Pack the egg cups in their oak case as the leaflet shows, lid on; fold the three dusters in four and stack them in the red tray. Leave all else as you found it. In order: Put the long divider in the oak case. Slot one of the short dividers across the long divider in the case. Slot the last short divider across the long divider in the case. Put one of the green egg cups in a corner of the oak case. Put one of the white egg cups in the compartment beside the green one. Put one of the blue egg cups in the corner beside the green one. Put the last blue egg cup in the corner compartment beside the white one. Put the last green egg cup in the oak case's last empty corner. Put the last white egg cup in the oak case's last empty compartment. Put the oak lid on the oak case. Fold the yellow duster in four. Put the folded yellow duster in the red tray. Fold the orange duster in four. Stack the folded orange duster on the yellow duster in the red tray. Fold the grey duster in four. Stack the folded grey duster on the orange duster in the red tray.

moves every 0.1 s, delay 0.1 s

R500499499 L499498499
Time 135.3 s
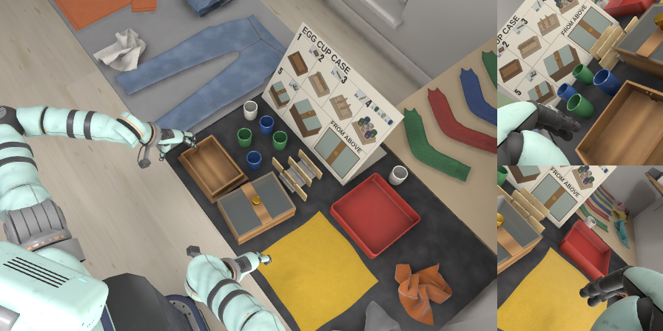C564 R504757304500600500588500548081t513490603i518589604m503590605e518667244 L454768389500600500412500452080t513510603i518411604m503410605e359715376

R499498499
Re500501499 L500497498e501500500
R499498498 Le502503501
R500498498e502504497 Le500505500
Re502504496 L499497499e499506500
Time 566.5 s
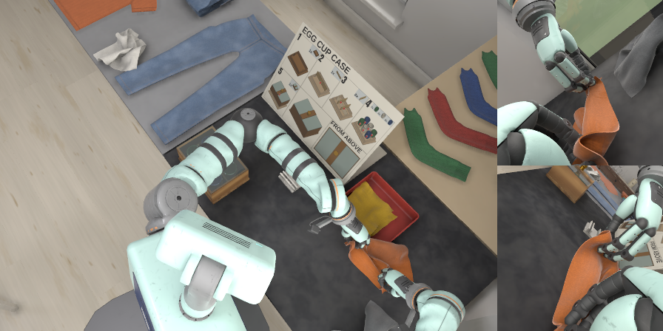C564 R595780299498600503453497588000t513539602i518548604m503547604e576766221 L573777327503600498413503549001t513464602i518451604m503449604e502738394

R497482501 L494486503500497500500
R497482502 L494486503500497500500t501489496
R497482502 L494486504500498500500
R496483501i499491497 L495485504500498500500
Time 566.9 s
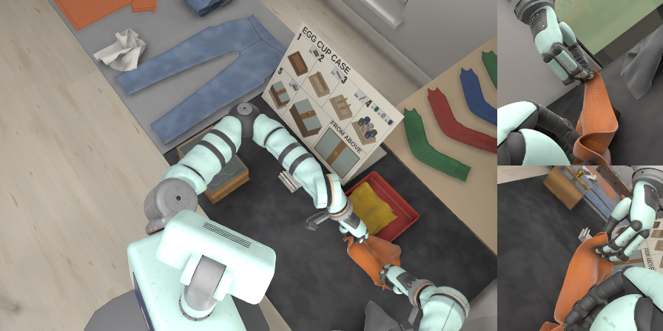C564 R594774300498600503452497588000t513539602i518549604m503546603e578763222 L571772329503600498411504546001t513464602i518451604m503449604e500735395

R496483502500499500500 L495484504500497500500i500509497m501504499
R496483502t502509496 L495485504
R497486501i500491497m500499500 L496488503500498500500
R498490500 L497491502t501489495m500505498
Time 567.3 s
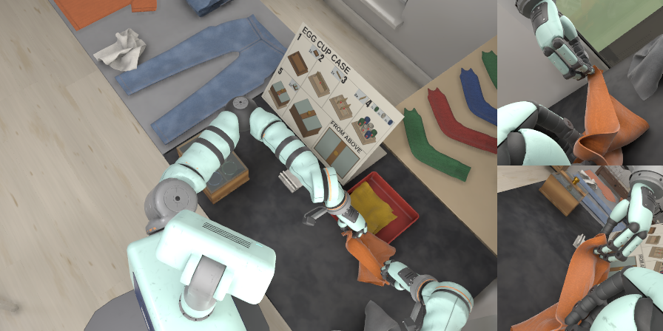C564 R592766301498600503451497587000t512539601i517548604m503546603e581757222 L569765331503600498410504543001t513463603i518451604m504449605e498730397

R499494500 L498495500
Rm500498499
Rt500492504i500502502m500501502
Rt500495504i500499502m500498502 L499498500
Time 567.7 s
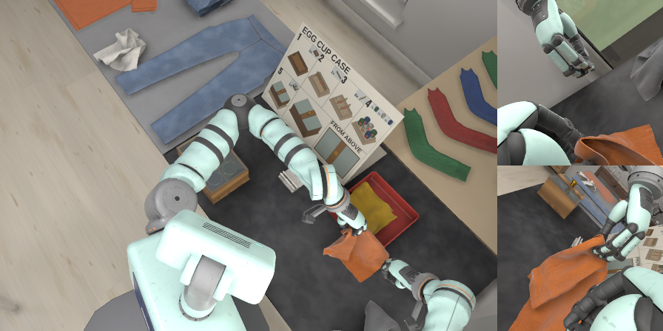C564 R592764301498600503451497587000t512541601i518546604m503546604e582756222 L569764331503600498409504542000t513463603i518451605m504449605e498729397

Ri500497501
Rt500501501i500494500m500496500
Rt501507498i500493498m500497499
Rt502514495i499489496m500495498
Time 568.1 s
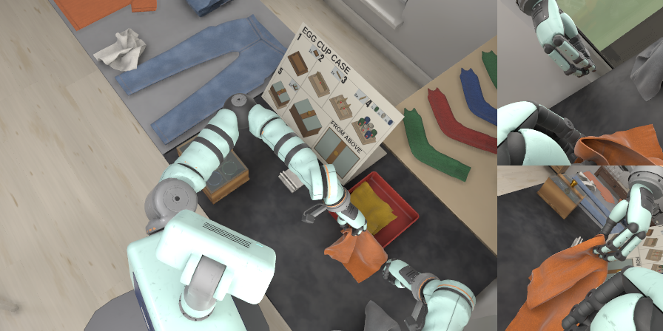C564 R592764301498600503451497587000t512536605i518545606m503544606e582756222 L569763331503600498409504542000t513463602i518451605m504449605e498729398

hold
Rt501507498i499495498m500498499
Rt501502499i499498499m501500500
hold
Ri500497499
Rm500499499
Rt501504498
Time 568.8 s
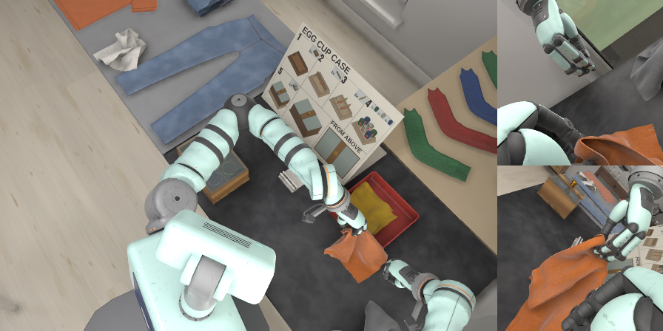C564 R592764301498600503451497587000t512537604i518544606m504543605e582756222 L569763331503600498409504542000t513463602i518451605m504450605e498729398

R499495499e501493498 L499495499
R498489499e502480494 L498489499e498489498
R498482499e500469492 L498482499500500499500e496481497
R498476499501500499500e498464494 L498476499e495476495
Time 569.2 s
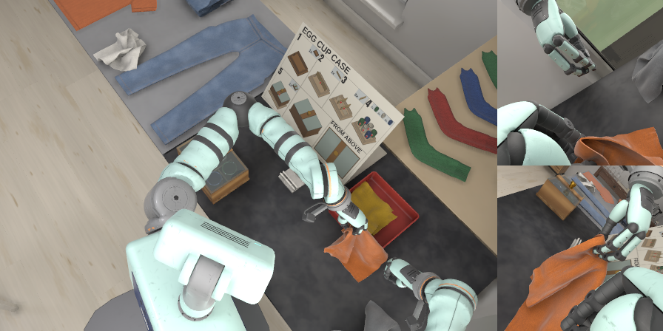C564 R592761301498600502451497587000t512537604i518544606m504543605e582752221 L569760331503600498409504542000t513463602i518451605m504450605e498727397

R498472499e497462495 L498473499e495473495
R498475499e496465498 L498475500e496475495
R500477500e496469500 L499477500e496477495
R500480500e495473502 L500480500e496480495
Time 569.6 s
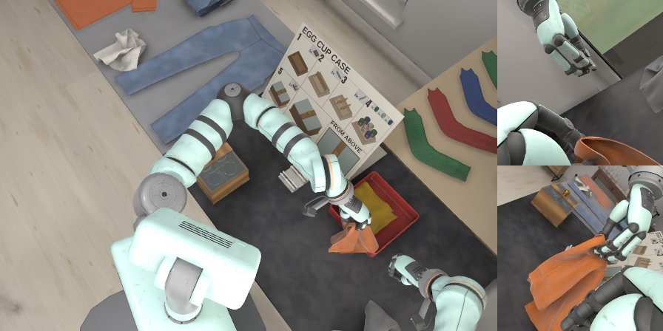C564 R592750300499600503451497587000t512537604i518544606m504543605e581736218 L568749331504600498409504542000t513463602i518451605m504450605e495715395

R499479500e495474502 L500479500e496479495
R499479500e495475502 L499480500e496479495
R499480500e495475502 L498480499e497480495
R499481499e495475502 L499480500e497481495
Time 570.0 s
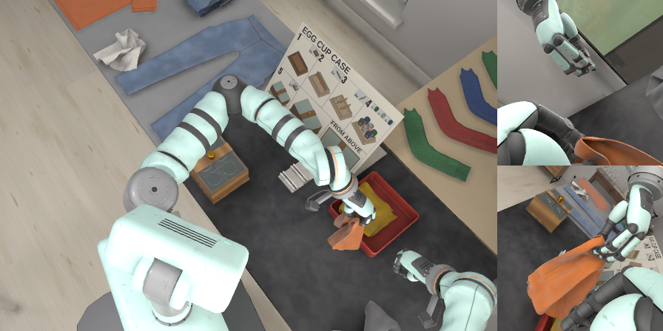C564 R592741301498600503451496587000t512537604i518544606m504543605e579723217 L569741331504600498409504542000t513463602i518451605m504450605e493705393

R499479499e495475502 L499479500e497480495
R499478500e496474503 L499478500e498478495
R499480500e496476503 L500480500e498479495
R499481500e496476503 L500481500e498480495
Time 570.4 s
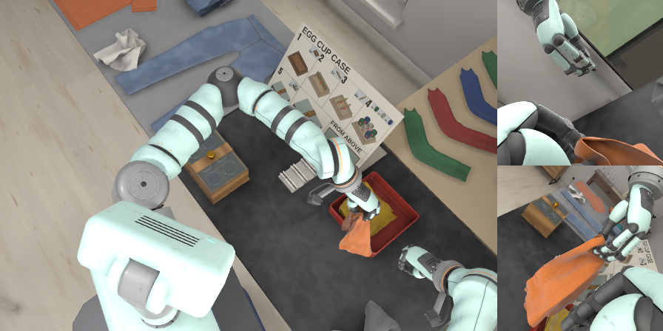C564 R592733301498600503451496587000t512537604i518544606m504543605e577712217 L569732331504600498409504542000t513463602i518451605m504450605e491695392

R500482500499500500500e496477504 L499483500e498482495
R500487500e496481504 L499487499e498486496
R499494500500500500500e497490502
R499498499
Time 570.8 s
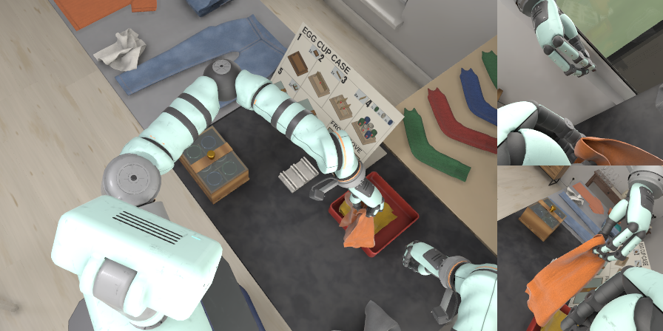C564 R592727301498600502451497587000t512537604i518544606m504543605e575702218 L569726331504600498409504542000t513463602i518451605m504450605e490687390

Rt500503499
hold
R499497500 L499497500
hold
